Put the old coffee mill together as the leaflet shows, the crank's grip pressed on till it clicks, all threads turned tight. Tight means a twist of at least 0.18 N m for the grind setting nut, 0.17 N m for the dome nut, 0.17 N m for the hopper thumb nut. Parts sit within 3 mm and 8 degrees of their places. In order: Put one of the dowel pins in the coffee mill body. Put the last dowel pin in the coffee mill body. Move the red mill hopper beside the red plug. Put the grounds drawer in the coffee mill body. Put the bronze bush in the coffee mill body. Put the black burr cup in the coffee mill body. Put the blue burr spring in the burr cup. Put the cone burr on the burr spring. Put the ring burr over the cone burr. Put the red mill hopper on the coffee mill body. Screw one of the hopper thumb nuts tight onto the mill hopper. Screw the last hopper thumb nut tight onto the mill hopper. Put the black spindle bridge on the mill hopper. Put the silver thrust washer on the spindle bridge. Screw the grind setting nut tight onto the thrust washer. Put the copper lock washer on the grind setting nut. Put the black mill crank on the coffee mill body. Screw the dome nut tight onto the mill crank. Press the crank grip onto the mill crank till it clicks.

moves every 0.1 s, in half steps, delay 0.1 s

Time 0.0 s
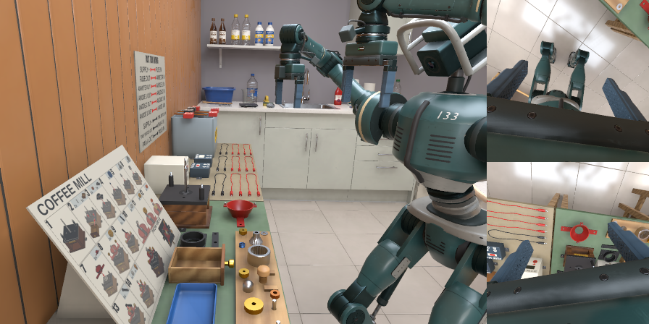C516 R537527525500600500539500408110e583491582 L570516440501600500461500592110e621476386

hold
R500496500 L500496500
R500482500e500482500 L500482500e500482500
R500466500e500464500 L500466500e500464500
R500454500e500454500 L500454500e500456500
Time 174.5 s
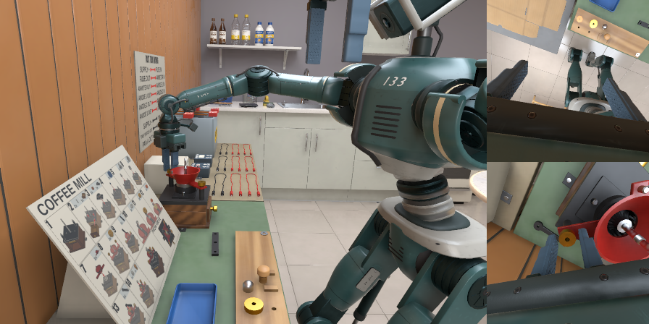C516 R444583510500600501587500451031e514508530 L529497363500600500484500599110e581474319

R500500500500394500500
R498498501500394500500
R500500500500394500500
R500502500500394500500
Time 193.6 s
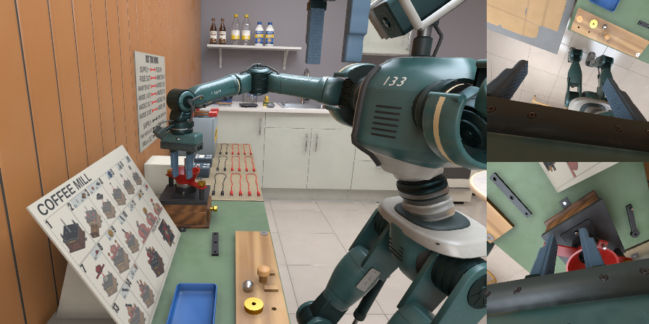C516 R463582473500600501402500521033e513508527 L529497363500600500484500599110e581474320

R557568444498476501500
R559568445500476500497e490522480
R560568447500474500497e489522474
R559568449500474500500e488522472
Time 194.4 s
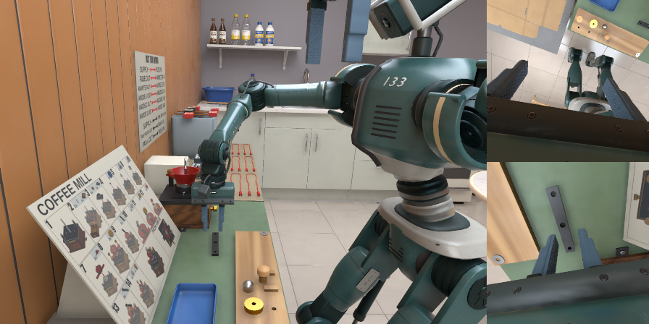C516 R485610454499600501400499491030e509520518 L529497363500600500484500599110e581475320

R503518497500498500500
hold
hold
hold
R500512500499500498500
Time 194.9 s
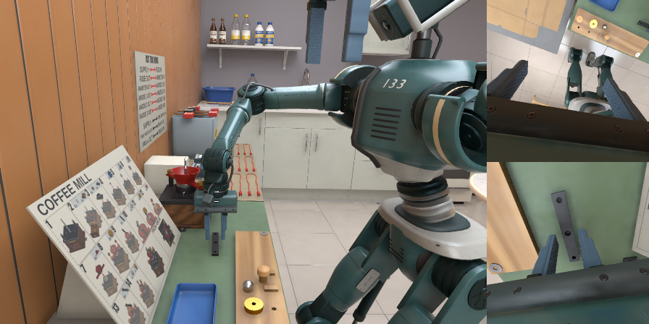C516 R485612454499600501400499490030e509521517 L529496363500600500484500599110e581474320

R500524500
R500524500
R500516500
R500508500
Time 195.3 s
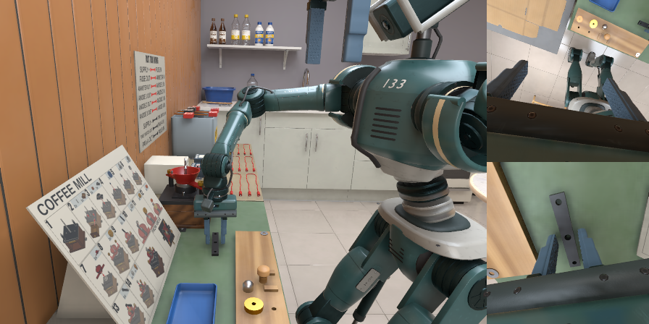C516 R485616454500600500400500490030e509524516 L529497363500600500484500599110e581474320

hold
hold
R500500500500502500470
hold
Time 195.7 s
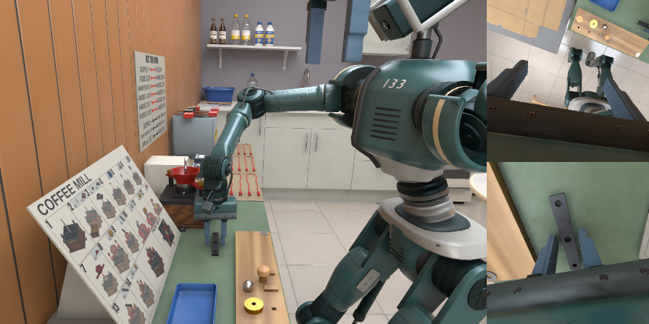C516 R485616454500600500400500491029e509524516 L529497363500600500484500599110e581474320

hold
hold
R500496500
R499478503
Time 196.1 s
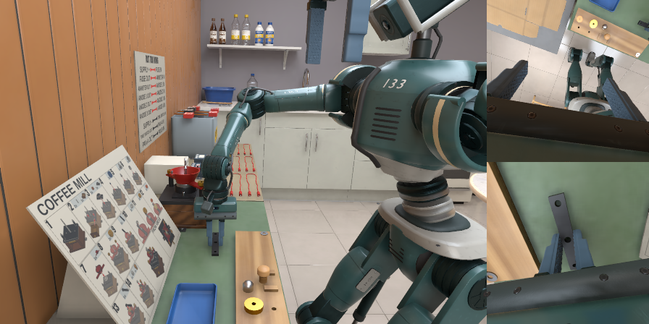C516 R485616454500600500400500491017e509524516 L529497363500600500484500599110e581474320

R500454504500502500500
R501430517500508500500
R503416533500514500500
R501414549500518500500
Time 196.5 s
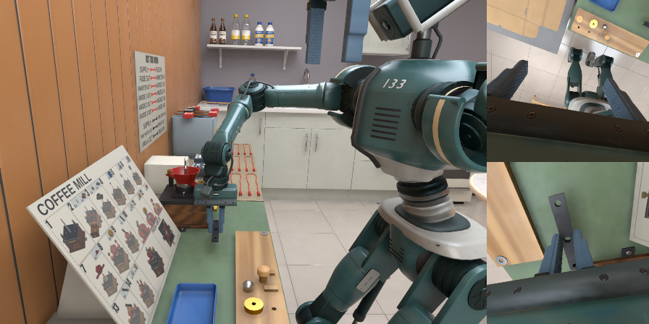C516 R485602458500600500400500497017e510517523 L529497363500600500484500599110e581474320

R503422559499522498500
R503430570499528498500
R500434574500530500500e542462565
R491436573502532499500
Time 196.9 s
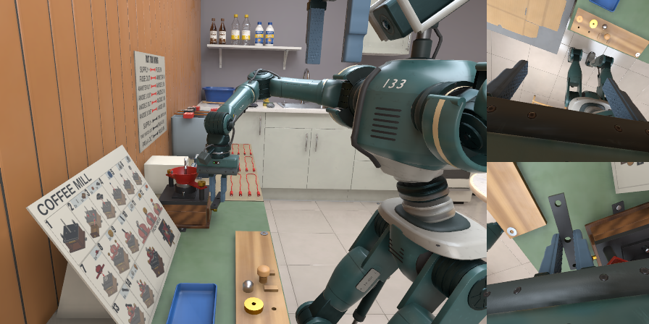C516 R485584475499600500402500520017e518508538 L529497363500600500484500599110e581475320

R481436569502532499500
R465434562500534500500
R453434554500534500500
R441434546502534499500
